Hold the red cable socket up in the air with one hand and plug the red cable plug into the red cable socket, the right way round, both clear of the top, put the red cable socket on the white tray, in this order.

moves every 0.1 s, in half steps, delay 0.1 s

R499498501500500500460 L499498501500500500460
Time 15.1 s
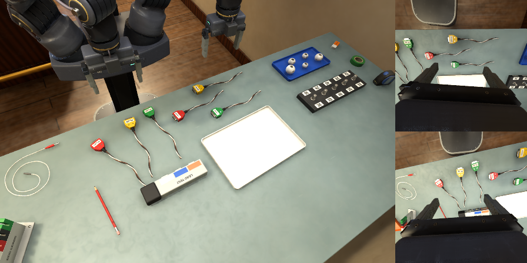C558 R454625364500600500591500542110e389539398 L529631414500600500591500542110e499537477

R493504498503498500460 L499498501500472500460
R483514494507496502460 L499498501500428500460
R472526488511492506500 L496500501500398500500
R464534485517488509460 L496500501500390500460
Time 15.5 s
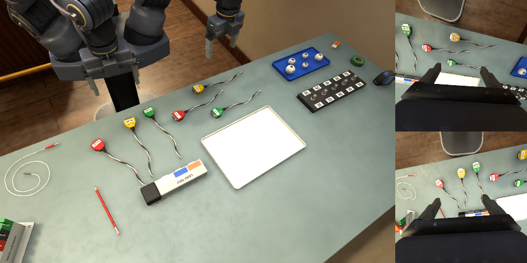C558 R453627363499600503590500543095e389540397 L529631414500600500573500568089e499537477

R461540482518486510468 L497498500500388500500
R458544482518486510500 L499498501500386500500
R459542483518486510500 L489504494501412504500
R462542483518488510500 L475514485501452510500
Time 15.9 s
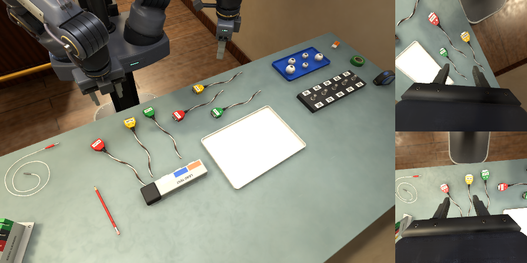C558 R445635359491598516585500552055e391544390 L529631414499600500503500600056e499536477

R462546483518488513500 L458528471498476518500
R462546483518486513500 L445538459496480525500
R464546485518486513500 L436546453495478530500
R466548485517486512500 L433548450494476531500
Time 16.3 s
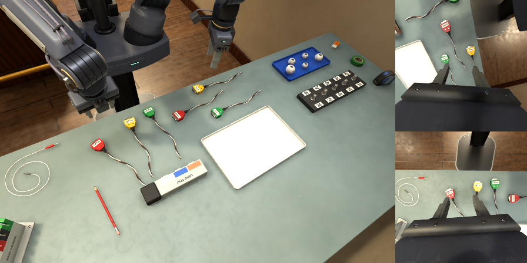C558 R438644356480594527580500560055e394550382 L520637407485599498482499598056e501537471

R468550486515486513500 L435552452491476531500
R469550488515486513500 L439552453489478529500
R471552489515486516500 L442554456488478528500
R475552491515486516500 L445558456488476528500
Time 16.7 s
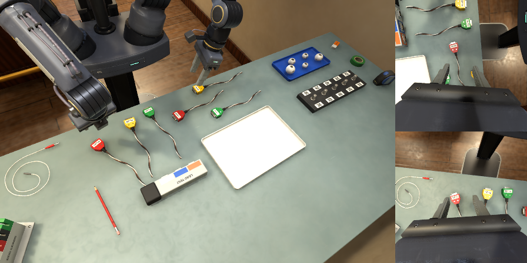C558 R431655352468588535574500568055e399559375 L507648397466593488467499594056e506541460

R476552492514488515500 L450562459488476528500
R478554494514488515500 L456566462485476528500
R482556495515486516500 L460572466482476528500
R486556497515486516500 L468576472481476526500
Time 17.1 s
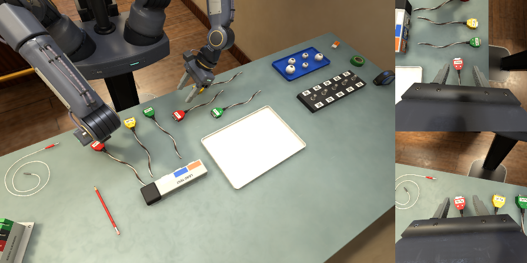C558 R427666351455580541567500574055e405570368 L498662388451583473451499587056e515549451

R490548498511488514500 L479568481482480522500
R492538500508490512500 L488554490487484518500
R496526501505494509500 L493536496491488511500
R496512501503498503500 L499516499
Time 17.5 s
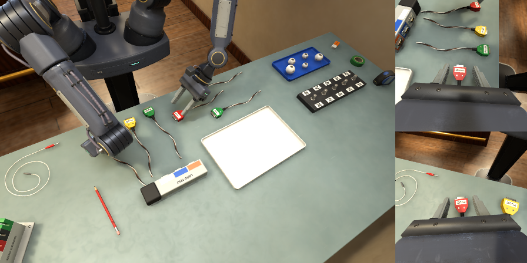C558 R425676350444571543561500579055e412582365 L494675384444572459440499580056e529564448

hold
hold
hold
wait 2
R497498503 L496498501
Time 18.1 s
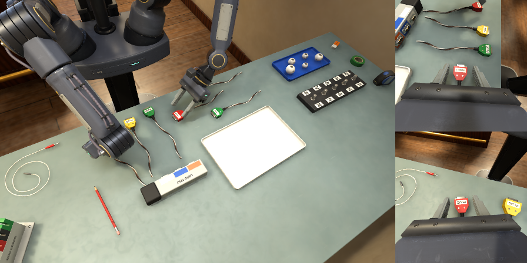C558 R425677350444571543561500579055e413584364 L494676384444571457439500579056e532567449

hold
hold
R499498501
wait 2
R500508500 L499508501
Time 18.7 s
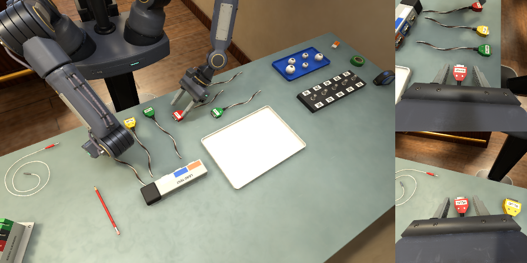C558 R425676350444571543561500579055e413584364 L494676384444571457439500579056e532567449

R500522497500498500500 L499522499499502501500
R499532499 L499534499
R499534499499500501494 L497536500499500501494
R497526500 L499526501
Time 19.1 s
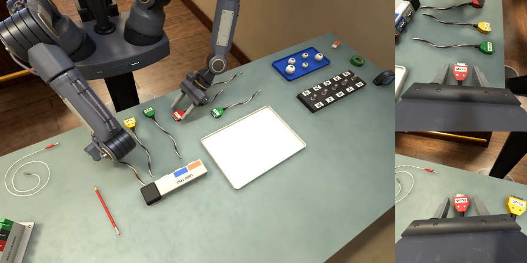C558 R425681350444571543560500580055e414587364 L494681383443570457439500580056e534571448

R497516500 L499516501
R499506501 L499506501
R499502501
hold
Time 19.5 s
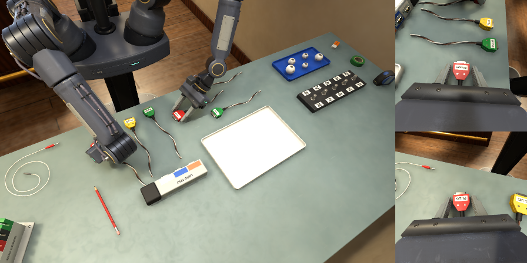C558 R425684349443571542560501580049e415590363 L494684383444570457439500579050e536575447

R499498501500500500460 L499500501500500500460
R499498501500500500460 L499500501500500500460
R499498501500500500460 L499500501500500500460
hold
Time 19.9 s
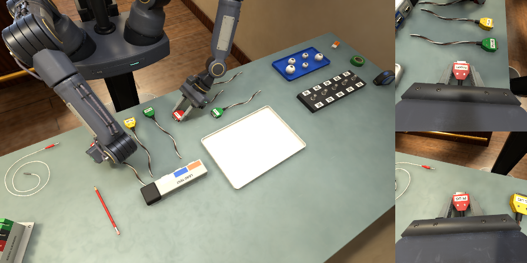C558 R425684350443570542560501580039e415590363 L494684383443570457439500579039e537575447

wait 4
R499492501 L499498501
R500480500 L499494501
R507452502500504500500 L499490501
R517426503501512499500 L497484503
R528420506501524499500 L499478501
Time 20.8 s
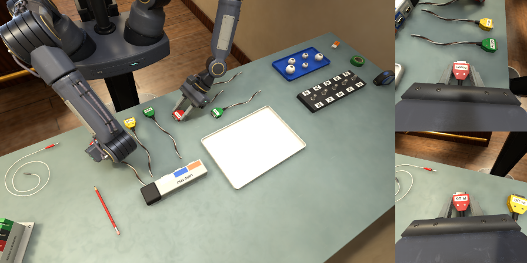C558 R426680349444570543561501579039e414587364 L494684383443570457439500579039e536574447

R535430508500534500500 L500470500
R542442507500540500500 L501462499501496499500
R548450507500542500500 L501456499499492499500
R549458508500542500500 L501454499500490500500
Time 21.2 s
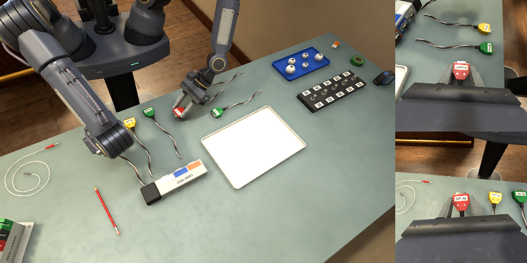C558 R433665350454571554576500564039e412581365 L494678383444570456438500579039e533569449

R552460508500542500500 L504452499500490500500
R555462509501542499500 L504452499500490500500
R558466509501540499500 L506452497500488500500
R561470509500540500500 L509452497500488500500
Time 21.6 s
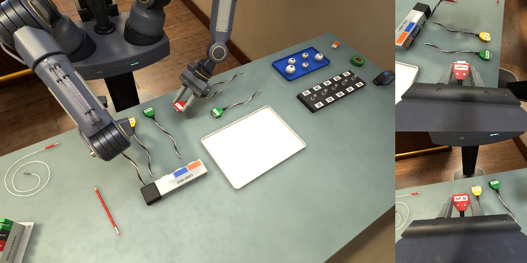C558 R444657352472571565592500539039e412581365 L495669383448571452433500574039e529561453

R563472509500542500500 L511452497500488500500
R563474509499542499500 L513454496500490500500
R563476509499540499500 L513456496500490500500
R563478509499540499500 L514456495499490499500
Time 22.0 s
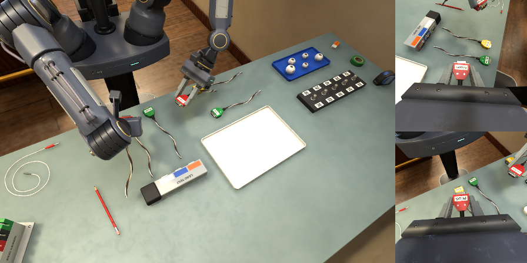C558 R457652354492571570599501511039e412581365 L498659382452571448427500568039e523554458

R565480510501542499500 L519456493499488499500
R565482510500542497500 L520456492500488500500
R566484512499542499500 L521458491500488500500
R565484513499540499500 L522466488500492500500
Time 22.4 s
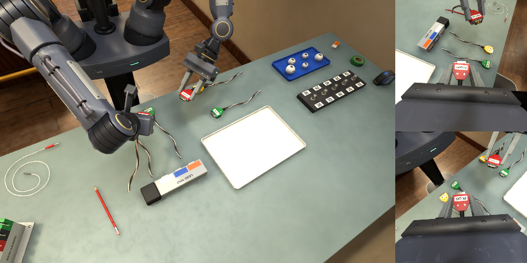C558 R471648355513571570598500482039e412578366 L501651381456571444421500562039e518548462

R563486514500540500500 L517474486501494499500
R569488517500542500500 L512480486
R572488523499538499500 L505486487
R567490530499528499500 L502492490
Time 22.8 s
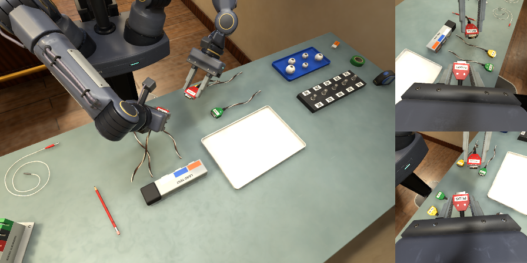C558 R485645358532571563589500454039e412573370 L505645378459571443419500558039e515546463

R560494534500516500500 L497494491
R536496526500506500500 L496498496
R515498516 L494498497
R503498509
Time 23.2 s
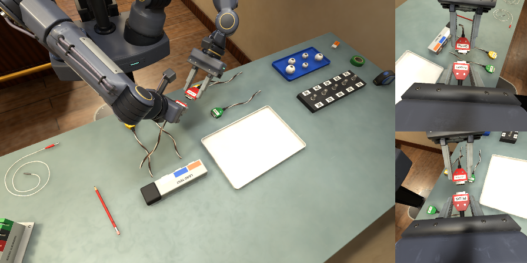C558 R497644364540571558582500443039e416571373 L506644376459571443419500558039e515546463

hold
hold
hold
hold
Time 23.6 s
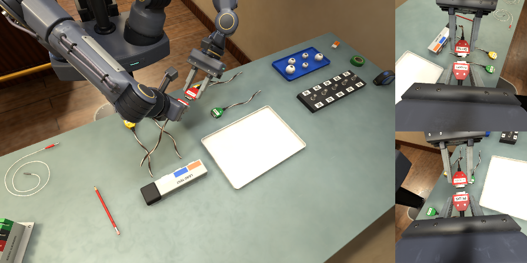C558 R498644365540571558582500443039e416571374 L505644376459571443419500558039e515546462

hold
R494498500
hold
hold
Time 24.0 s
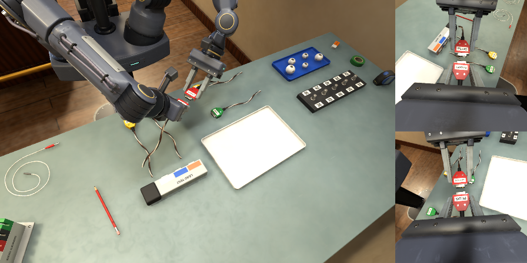C558 R498644365540571558582500443039e416571374 L505644376459571443419500558039e515546462

hold
R501498507500502500500
R505498511 L499498501497500500500
R508498514501502499500 L499498501497498500500
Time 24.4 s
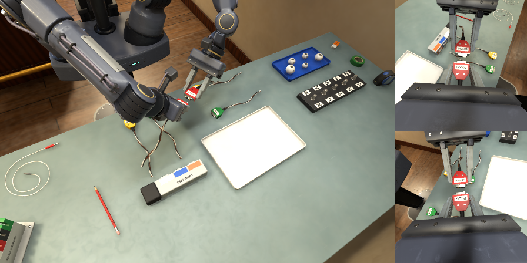C558 R498644366541571558582500442039e416571374 L505644376459571443419500558039e515546462

R507498513 L499500501499498501500
R504498510
R501498507 L497498500
hold
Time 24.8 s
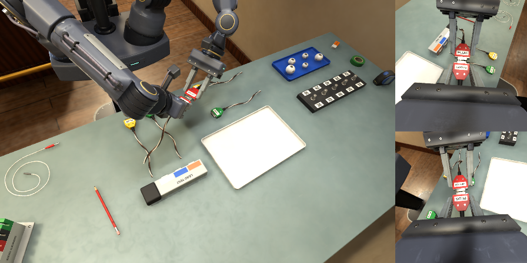C558 R500644368541570558581500442039e417570374 L506644376459570442418500557039e515546463

R498498504
R500498506501498499500 L496498498
R501498507 L494498497497500500500
R501498510 L493498496
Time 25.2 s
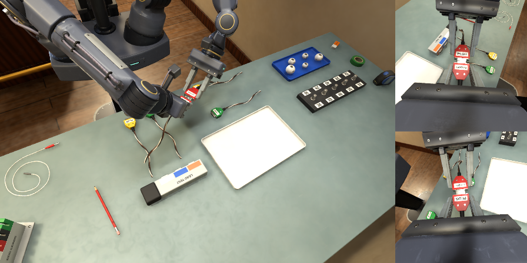C558 R500644368541570558581500442039e417570375 L505644376459570442418500557039e515546463

R504498513503500497500 L492498494
R505498514 L490498493499502501500
R507496516504498499500 L490498490497502503500
R508496520504496499500 L488498490
